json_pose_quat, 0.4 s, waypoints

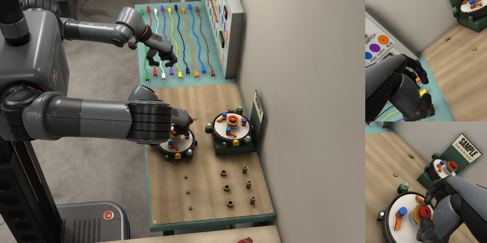R 450 8 71, 0 -1 -100, 99 13 0, 16, tips 17 24 107, 26 69 110, 6 44 75, -13 40 66. L 425 300 117, 0 0 -100, -100 -1 0, 9, tips 17 -28 108, 25 -64 109, 6 -44 75, -13 -40 66. Base. Camera 367 -922 1148, 7 67 -74, 99 -10 1
{"right": {"position": [0.450, 0.008, 0.071], "rotation": [0.005, 0.661, 0.751, -0.002], "gripper": 0.016, "thumb": [0.017, 0.024, 0.107], "index": [0.026, 0.069, 0.110], "middle": [0.006, 0.044, 0.075], "ring": [-0.013, 0.040, 0.066]}, "left": {"position": [0.425, 0.300, 0.117], "rotation": [0.000, 0.711, -0.703, 0.001], "gripper": 0.009, "thumb": [0.017, -0.028, 0.108], "index": [0.025, -0.064, 0.109], "middle": [0.006, -0.044, 0.075], "ring": [-0.013, -0.040, 0.066]}, "base": [0.000, 0.000, 0.000]}

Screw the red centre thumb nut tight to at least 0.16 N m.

{"right": {"position": [0.451, 0.011, 0.071], "rotation": [0.002, 0.270, 0.963, 0.003], "gripper": 0.015, "index": [0.026, 0.069, 0.109], "middle": [0.006, 0.044, 0.074]}, "left": {"rotation": [0.001, 0.712, -0.702, 0.000], "index": [0.026, -0.064, 0.109]}}
